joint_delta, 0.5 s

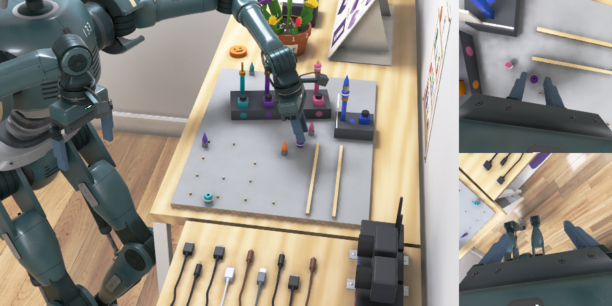R joints 128 50 -101 114 -60 97 -116, 368 -195 1089, 0 0 -100, 0 -100 0, 110. L joints 85 67 -95 99 -108 72 60, 504 392 856, 26 12 -96, 41 -91 0, 35. Torso joints 344. Base. Camera 1330 -985 1967, -49 64 -59, 80 60 -1

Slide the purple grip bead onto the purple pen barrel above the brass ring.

L473491491491477472512500 B500500500
